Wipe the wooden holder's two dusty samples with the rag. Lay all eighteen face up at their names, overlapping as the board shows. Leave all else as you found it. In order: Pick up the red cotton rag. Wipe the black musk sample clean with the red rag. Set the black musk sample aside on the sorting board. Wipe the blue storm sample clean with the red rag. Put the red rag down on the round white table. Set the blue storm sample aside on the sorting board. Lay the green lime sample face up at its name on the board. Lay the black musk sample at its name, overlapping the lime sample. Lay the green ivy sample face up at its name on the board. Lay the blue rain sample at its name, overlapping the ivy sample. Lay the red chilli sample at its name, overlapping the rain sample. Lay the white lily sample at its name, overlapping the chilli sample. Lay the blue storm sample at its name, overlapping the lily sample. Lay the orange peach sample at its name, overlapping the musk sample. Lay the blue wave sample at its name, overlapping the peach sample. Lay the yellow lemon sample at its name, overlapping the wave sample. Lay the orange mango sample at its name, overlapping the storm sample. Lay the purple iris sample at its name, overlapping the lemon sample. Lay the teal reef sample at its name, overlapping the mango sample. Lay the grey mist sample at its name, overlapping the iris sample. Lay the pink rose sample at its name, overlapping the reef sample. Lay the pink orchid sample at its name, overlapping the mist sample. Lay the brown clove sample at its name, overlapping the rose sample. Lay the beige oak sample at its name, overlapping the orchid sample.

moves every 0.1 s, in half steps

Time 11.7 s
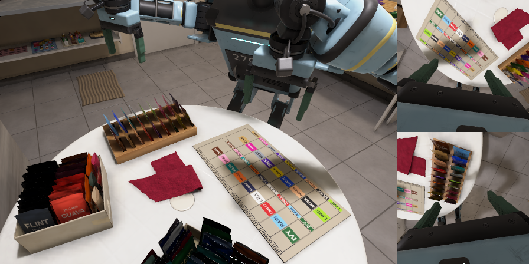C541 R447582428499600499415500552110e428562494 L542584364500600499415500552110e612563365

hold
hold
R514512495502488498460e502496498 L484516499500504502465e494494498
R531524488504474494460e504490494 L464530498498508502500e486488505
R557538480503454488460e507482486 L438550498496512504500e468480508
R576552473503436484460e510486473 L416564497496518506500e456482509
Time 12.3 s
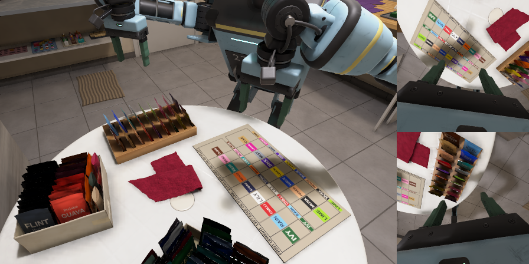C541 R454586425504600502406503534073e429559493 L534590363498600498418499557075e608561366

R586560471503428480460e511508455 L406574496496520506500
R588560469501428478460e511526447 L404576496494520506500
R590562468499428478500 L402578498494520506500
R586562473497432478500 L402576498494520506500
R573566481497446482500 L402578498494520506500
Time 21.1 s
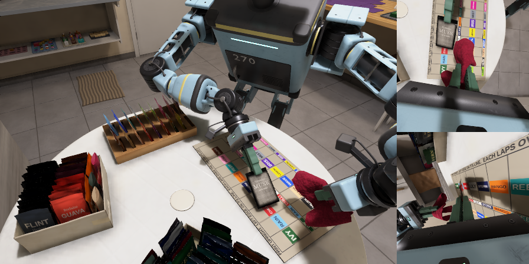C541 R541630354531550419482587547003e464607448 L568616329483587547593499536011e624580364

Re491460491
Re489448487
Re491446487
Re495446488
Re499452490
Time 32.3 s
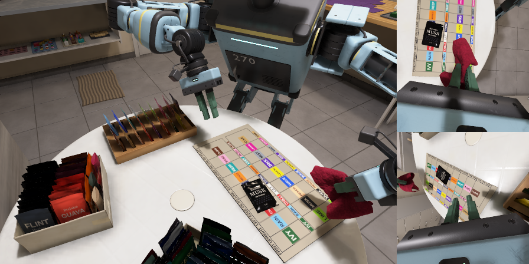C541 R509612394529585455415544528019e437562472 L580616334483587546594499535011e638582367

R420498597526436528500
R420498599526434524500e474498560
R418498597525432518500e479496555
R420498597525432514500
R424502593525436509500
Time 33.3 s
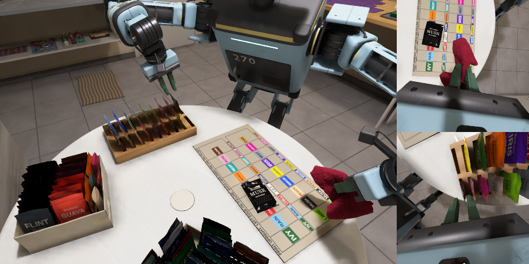C541 R477616434523597512416526452019e427567495 L580616334483587546594499535011e638582367

R500506500
R500502498500500502500
hold
R500500500
hold
hold
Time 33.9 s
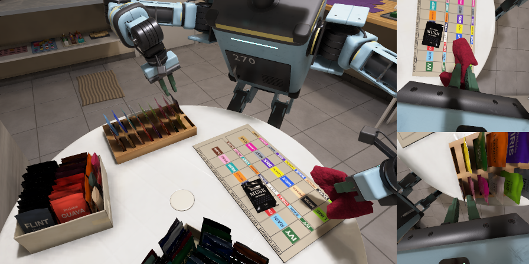C541 R478617434522597513416526452019e427567494 L580616334483587546594499535011e638582367

R502508502
R502518504500498498500
R504524504e498506502
R506526504e500502500
R506520502e500506498
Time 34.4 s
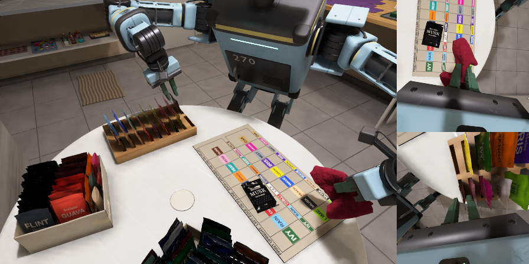C541 R479622435523596513417526451019e427568495 L580616334483587546594499535011e638582367

R504514502498500500489
R502512502
hold
R500502500
hold
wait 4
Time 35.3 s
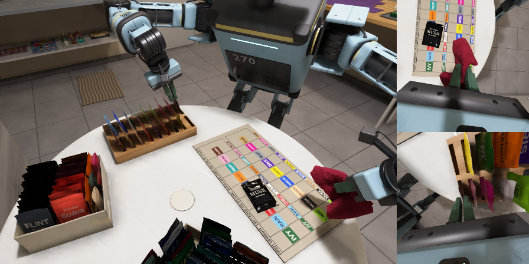C541 R479625435523597512417526451006e427569495 L580616334483587546594499535011e638582367

R500500500500500500497
hold
hold
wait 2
R500500500500500500504
R500488500498500504500
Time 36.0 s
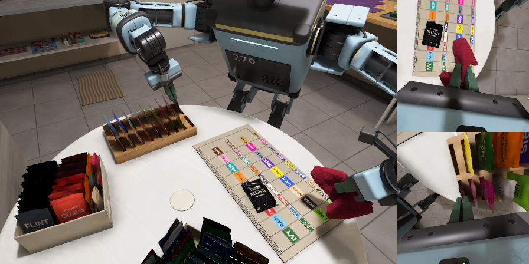C541 R479624435523597512416526452003e427569495 L580616334483587546594499535011e638582367

R500464500495500512500
R500432498489500521500
R498402498484500529500e512434501
R506392494480504529500e518426497
R521402483477512523500e521436487
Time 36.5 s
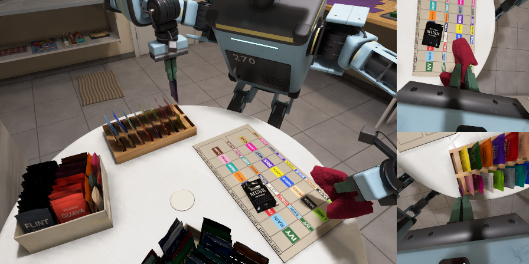C541 R480602434501600498412499452003e429556495 L580616334483587546594499535011e638582367

R548434463476524507500e522454471
R578472439475540486500e521474457
R599494424474550470500e521486449
R607500421474552462500e523496445
R609504421475552457500e521504445
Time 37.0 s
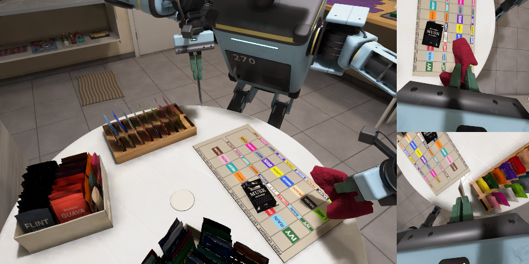C541 R501596419511596475401508486003e436549482 L580616334483587546594499535011e638582367

R609508421477550453500e524512440
R607512419481548451500e526516438
R605518421483546449500
R605522423485544447500
R603526423489540445500
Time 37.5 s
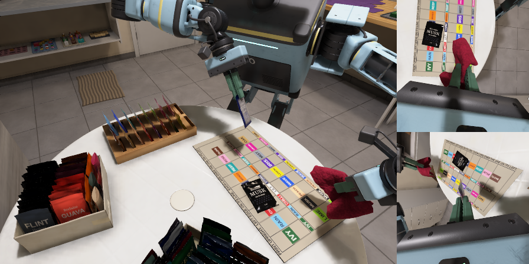C541 R533600396537577448421556526003e445554464 L580616334483587546594499535011e638582367

R603526423491538444500
R604526425492536442500e548588427
R592532434493530446500e546606439
R575546445495522454500e541620455
R550564463496514466500e533616476
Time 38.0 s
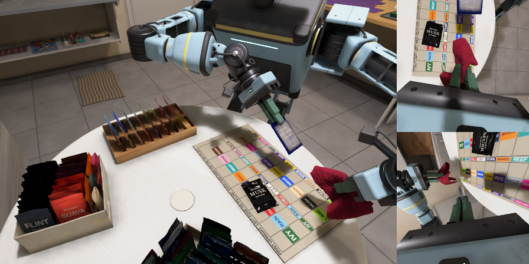C541 R558609379552553433464585539003e457578447 L580616334483587546594499535011e638582367

R525582480497508482500e520600495
R508588494e510582505
R502576498e507562510
R500552500e504540508
R500528502e498518506
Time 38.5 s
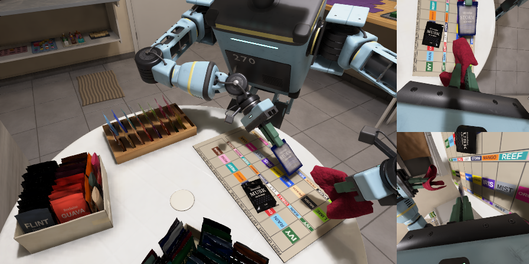C541 R560628377553550431469587539003e461598447 L580616334483587546594499535011e638582367

R498512500
hold
R500500500
hold
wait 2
R500506500 L497510512500496500500
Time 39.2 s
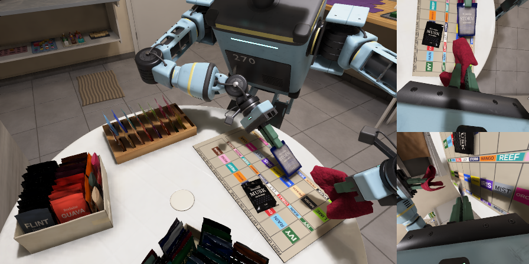C541 R560628377553550431469587539003e461599447 L580616334483587546594499535011e638582367

R500512500500500498500 L492520529500492500500
R502520500 L485534549500486500500
R502524500 L480546565500480500500
R500522500 L478552571500478502500
R500514500 L476550572500478502500
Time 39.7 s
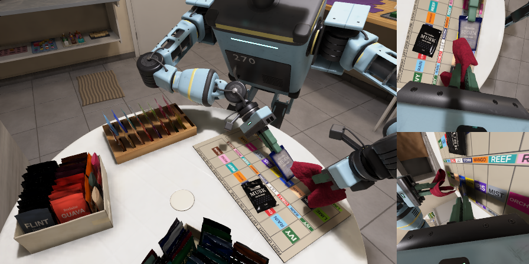C541 R560633377553549431470587539003e461603449 L575628350476587542587500550011e649587371

R500506500 L474546572502478500500e535510518
L472540570502480500500e527506514
L470526562
L467510554500496502500
L469506542
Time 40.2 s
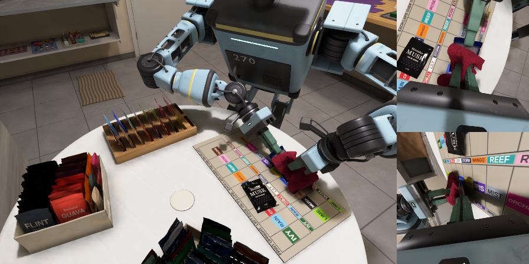C541 R560634377553549431470587539003e462604449 L567635367471587540581500559011e655589374

L478508531500498500500
L487510519
L493510508
R500500500
L498504502
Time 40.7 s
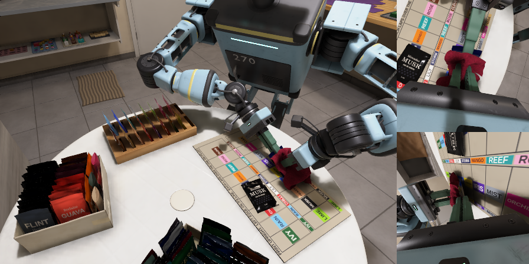C541 R560634377553550431470587539003e461604449 L564637370471587540580500560011e653591374

hold
hold
L468496498
L444490497
L475494512
L524500531
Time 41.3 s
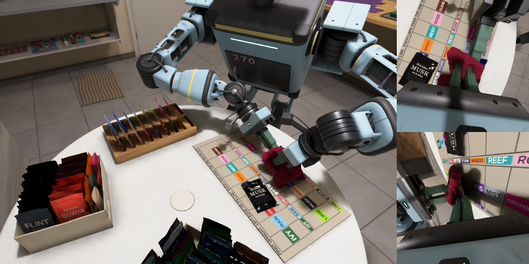C541 R560634378553549431470587539003e461604449 L559635371471587539580500560011e648591372

R502498498500502500500 L551502541e552486523
L548504539
L511504515
L469504486
L448504467
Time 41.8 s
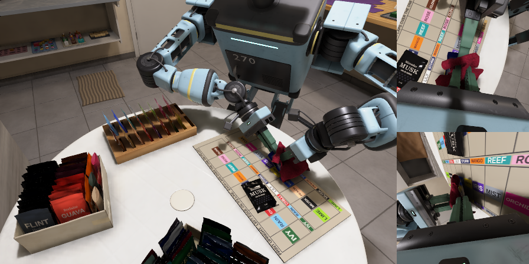C541 R559634378552550431470587540003e461604449 L562635373471587540580499560011e653590374

L450504467
L488504493
L531506518
L554508533
L552508531
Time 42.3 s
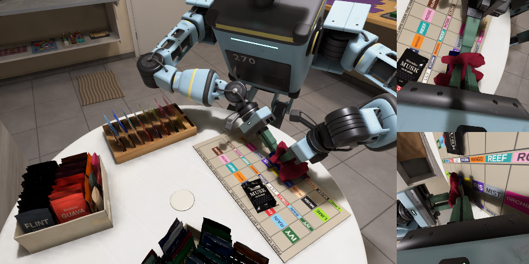C541 R560634378553550431470587540003e461604449 L564635374470587539580501560011e654591374

L514508505
L474508474e469502484
L455510457e450504475
L457510461
L495508488
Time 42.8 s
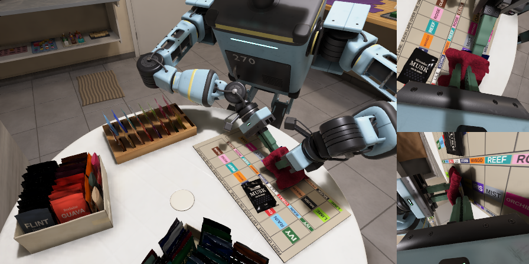C541 R560634377553550431470587540003e461604449 L560637368471587540580499559011e649591372

L535508516
L556510529
L552510527
L514510501
L474510474
